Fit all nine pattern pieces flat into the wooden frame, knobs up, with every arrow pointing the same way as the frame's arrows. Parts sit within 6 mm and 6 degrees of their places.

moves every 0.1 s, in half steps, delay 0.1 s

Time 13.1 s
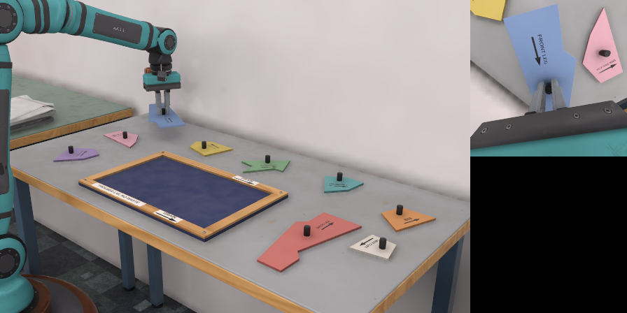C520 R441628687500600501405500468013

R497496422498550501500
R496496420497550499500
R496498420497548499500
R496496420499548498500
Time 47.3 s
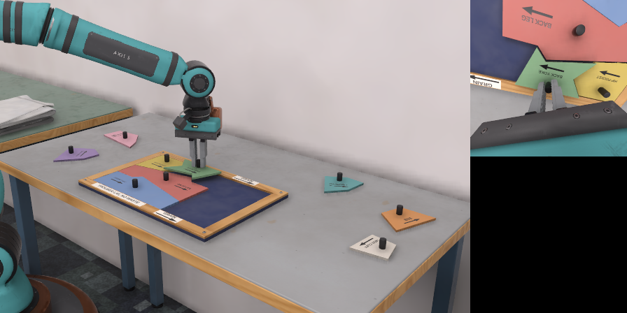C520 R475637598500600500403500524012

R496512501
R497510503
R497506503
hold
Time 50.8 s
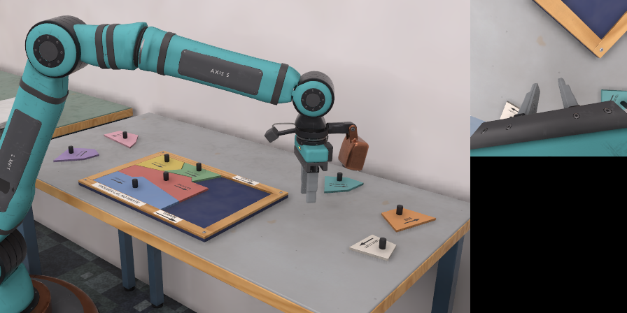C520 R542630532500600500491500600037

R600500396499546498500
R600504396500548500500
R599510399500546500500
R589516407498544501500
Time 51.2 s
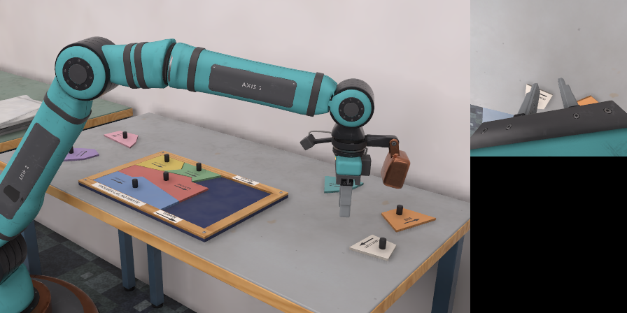C520 R559630515500600501517499598037

R575518421498540501500
R550512445497530499500
R529506468499520498500
hold
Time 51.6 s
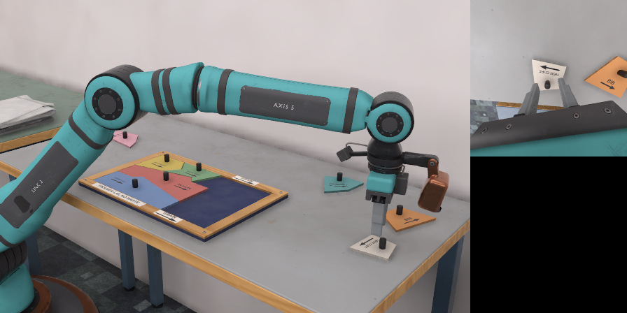C520 R572634502499600500540500592037

hold
hold
hold
hold
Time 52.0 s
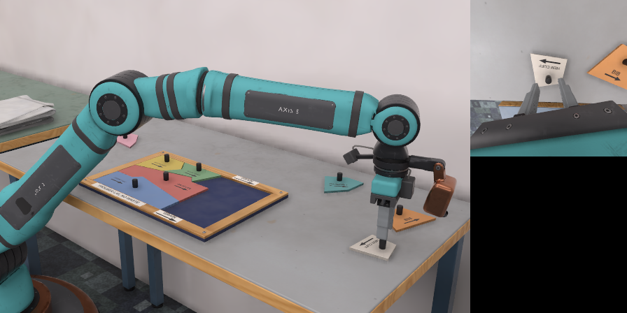C520 R574634500500600500544500590037

R497508499
R496520500
R496534500
R496540501
R496532501
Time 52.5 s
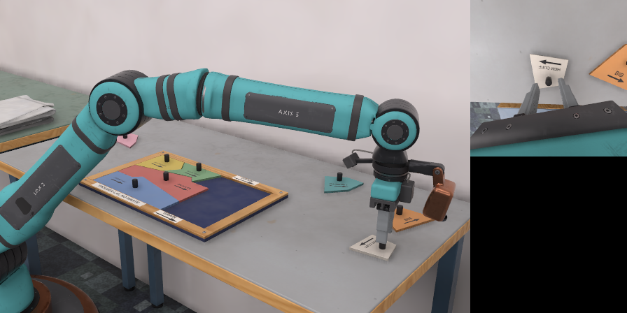C520 R574637500500600500544500590037

R498520501
R497508499
R497502499
hold
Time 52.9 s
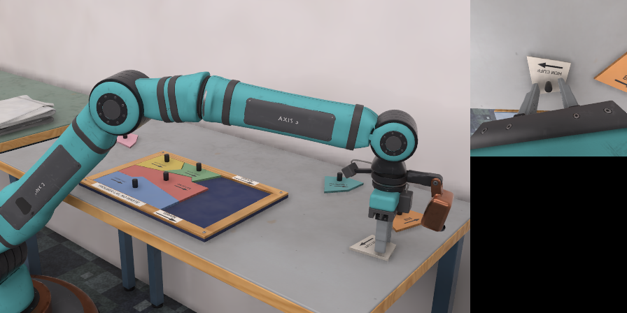C520 R574642500500600500544500590037

R497498499500500500462
hold
hold
hold
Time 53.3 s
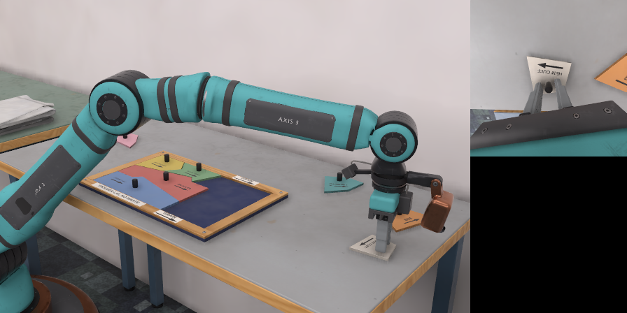C520 R574642500500600500544500590014

hold
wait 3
R498484501
R496470501
R489444504500494500500
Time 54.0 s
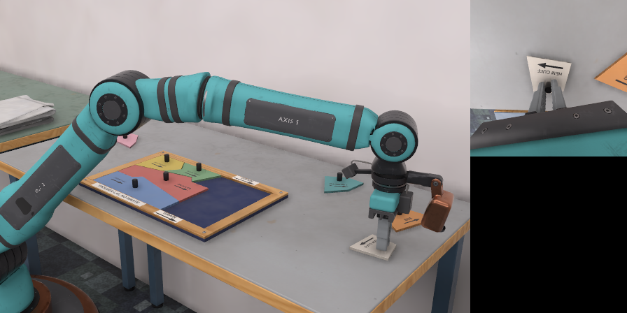C520 R574641500500600500544500590012

R478428508500486500500
R453428518500474500500
R428440529500464500500
R408462539500456500500
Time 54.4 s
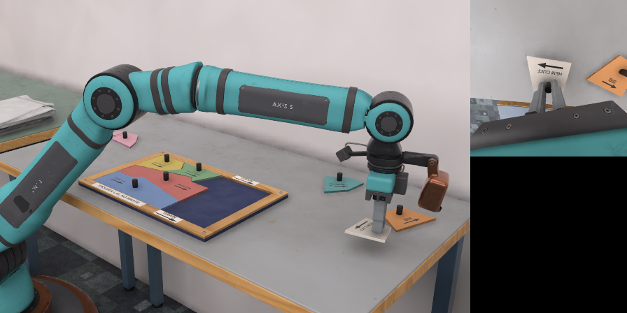C520 R570631502500600500535500594012

R395480546500452500500
R390492548500450500500
R387496546502450499500
R387496546502450499500
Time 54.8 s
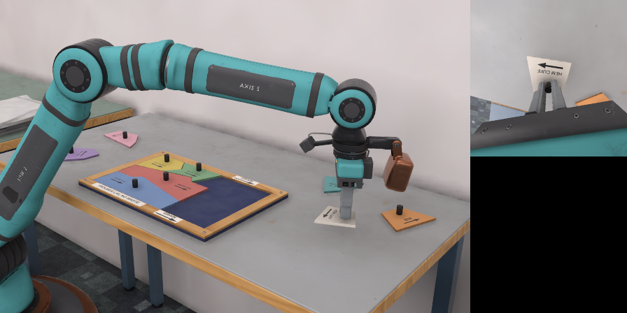C520 R553628509500600500509500600012

R387496546502450499500
R387496546500450500500
R387496546500450500500
R387496546501450502500
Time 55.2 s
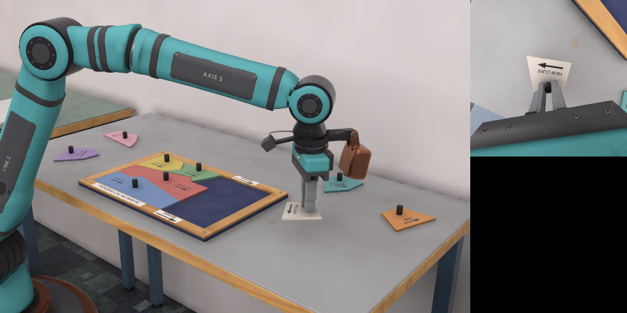C520 R535628517500600500480500598012

R388496548501450502500
R388496548501452502500
R388496548500452500500
R387496546500452500500
